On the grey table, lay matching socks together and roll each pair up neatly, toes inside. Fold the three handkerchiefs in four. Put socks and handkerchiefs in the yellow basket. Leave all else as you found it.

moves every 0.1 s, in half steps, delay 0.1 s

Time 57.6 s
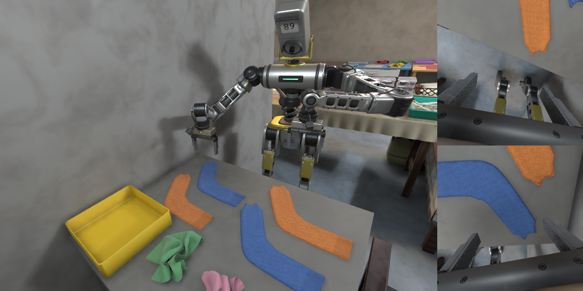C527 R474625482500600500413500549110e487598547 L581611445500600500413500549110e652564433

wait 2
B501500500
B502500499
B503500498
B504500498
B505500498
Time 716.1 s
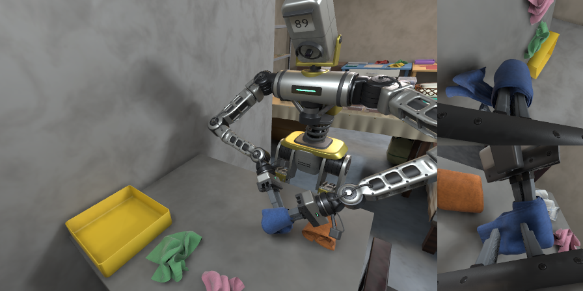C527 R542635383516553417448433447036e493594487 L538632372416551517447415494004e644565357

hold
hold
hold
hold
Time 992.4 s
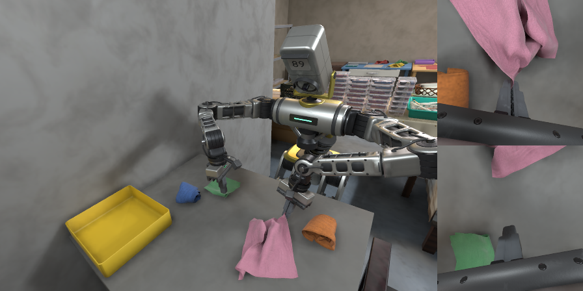C527 R497630406508600496452500412000e482574479 L549649391475597499440485578002e622573356

R559522472 L498502500507504507500
R559526474 L500502500507504507500
R557528475 L502502500508506505500
R550528479 L500500500508506505500
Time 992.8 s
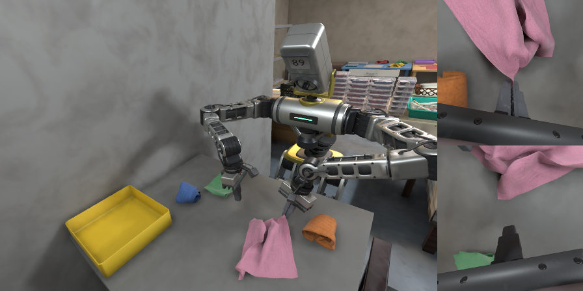C527 R509635400508600496452500412000e485576471 L549649391471595505443478579002e626574356

R544534482 L500500500507504507500
R536538485 L500502500507504507500
R529542487e514514481 L500502500508504505500
R521550490 L500502500508504505500
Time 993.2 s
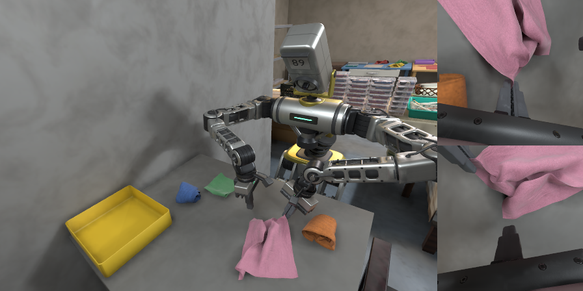C527 R519642396508600496452500412000e489580465 L549649391467594511447472580002e630576355

R515556491 L500500500508506505500
R511546495
R506530499 L500502500502502500500
R502514500 L500502500
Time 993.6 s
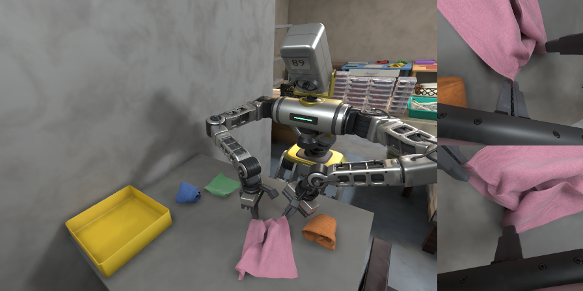C527 R523652394508600496452500412000e491585462 L549649391465592517451466580002e632577355

L500500500502500500500
hold
hold
hold
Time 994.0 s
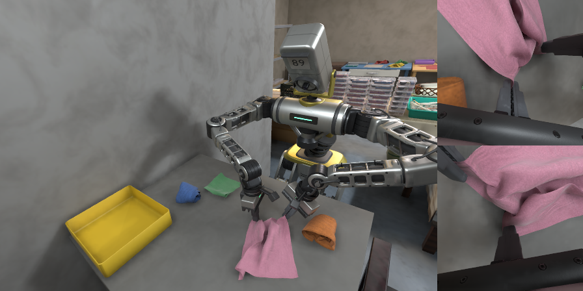C527 R523654394508600496452500412000e491586462 L549650391465592518451465580002e632577355

R500502500
hold
hold
R500502500
hold
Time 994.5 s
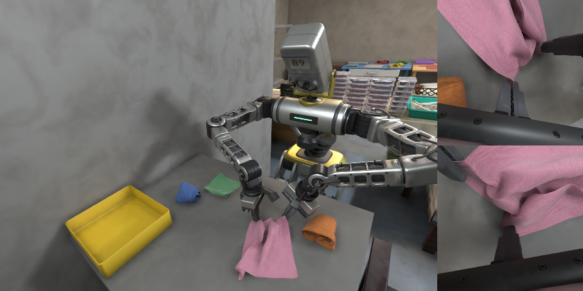C527 R523654394508600496452500412000e491586462 L549650391465592518451465580002e632577355

R500502500
R500502500
R500504500
hold
hold
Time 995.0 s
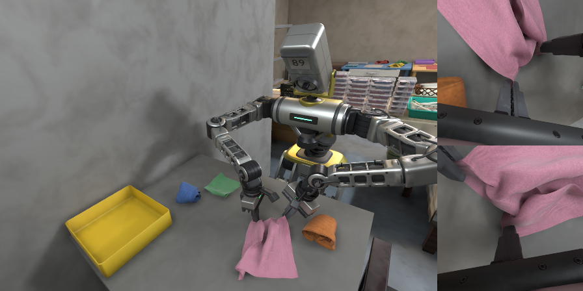C527 R523655394508600496452500412000e491586461 L549650391465592518451465580002e632577355

hold
R500502500
R500508500
R500508500
hold
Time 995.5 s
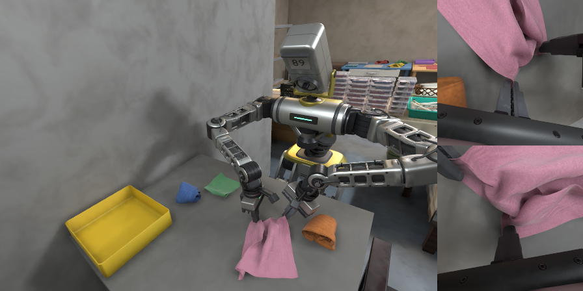C527 R523656394508600496452500412000e491587461 L549650391465592518451465580002e632577355

hold
R500500500
R500502500
R500504500
R500506500
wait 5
R498504502
R496504504500498500500
R487504509
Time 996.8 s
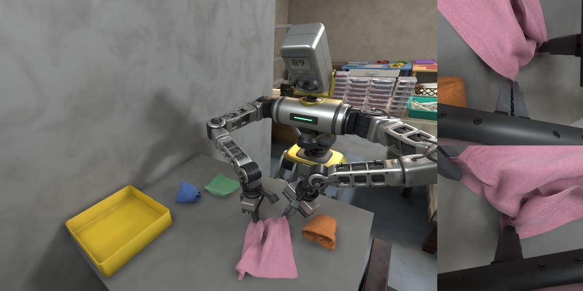C527 R523656394508600496452500412000e491587461 L549650391465592518451465580002e632577355

R479504514500496500500
R472506517500496500500
R472506517500496500500
R472506519502496500500
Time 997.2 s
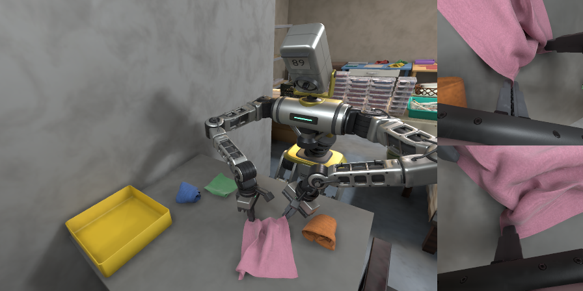C527 R519656397508600495454499411000e489587464 L549649391465592518451465580002e632577355

R472506519502494500500
R470508519
R470508517500496500500
R470508519500494500500
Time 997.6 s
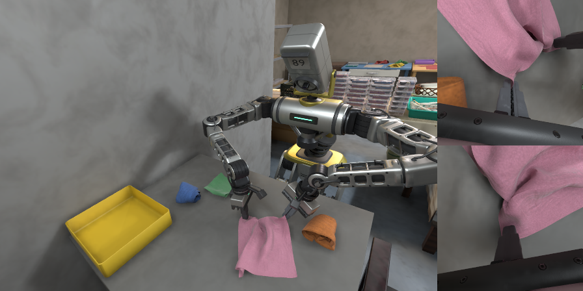C527 R513656400508600496457500410000e487587469 L549649391465592518451465580002e632577355

R470508519
R470508519502496500500
R470508519502496500500
R470508517502496500500
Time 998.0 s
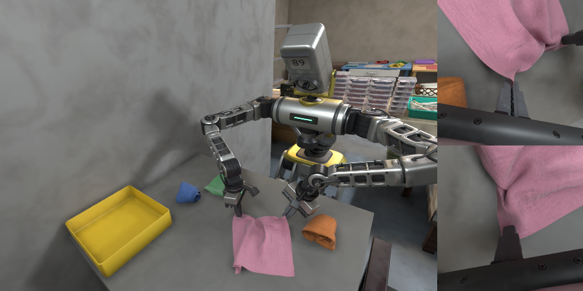C527 R507656403508600496461499408000e484587473 L549649391465592518451465580002e632577355

R468508517502496500500
R468508517502496500500
R468508519502496500500
R472508515500496500500
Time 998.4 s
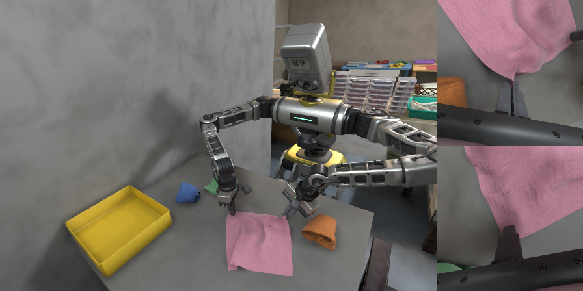C527 R501656406508600496463500407000e483587477 L549649391465592518451465580002e632577355

R481508512
R489508507502498500500
hold
hold
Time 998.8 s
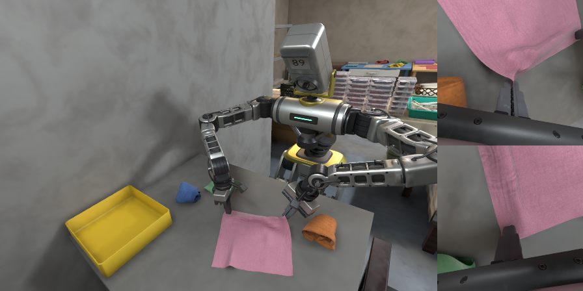C527 R498656408508600496465500406000e482587479 L549649391465592518451465580002e632577355

hold
L502502504
L503504508
L506508517504498502500
L508510523506498505500
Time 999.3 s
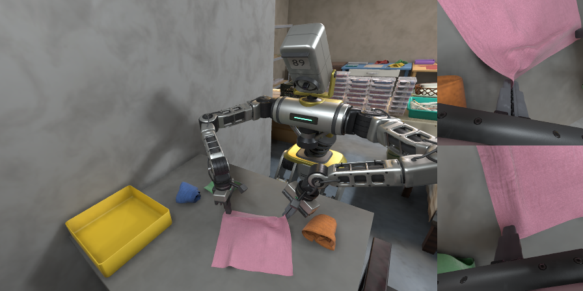C527 R498656408508600497465500406000e482587479 L550650392465592518451465580002e632577355

L509510527506498505500
L509508527506498503500
L511510527506498503500
L510510525506498503500
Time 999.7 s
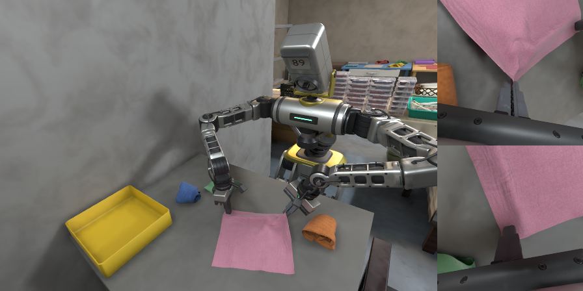C527 R498656408508600497465500406000e482587479 L551652397462590520451462578002e634580355

L508508521504498502500
L505504513
hold
hold
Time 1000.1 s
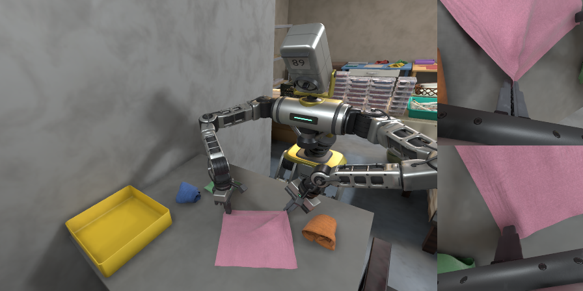C527 R498656408508600497465500406000e482587479 L553653401460589523450458576002e635582355

hold
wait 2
R496502504 L504500502500500500520
R496494504 L508500505
R498480502 L513500509e506492499
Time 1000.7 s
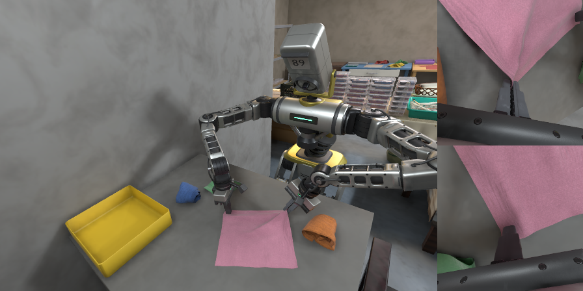C527 R498656408508600497465500406000e482587479 L553653402460589523450458576003e635582355

R498464500 L521498514502498500500
R496456500500498500500 L526496521
R494456497500496500500 L528494523500500498500
R492462497500494500500 L521490514496506496500
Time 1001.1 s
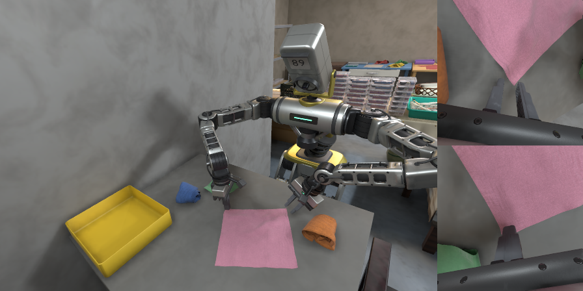C527 R497651408508600497465500406000e481584480 L557653404460588523450457575022e638581355

R490468499500494500500 L514486505491512493500
R490474499500496500500 L510484501487516491500
R490474499500496500500 L506478499485518490500
R488478499500496500500 L504476498485518488500
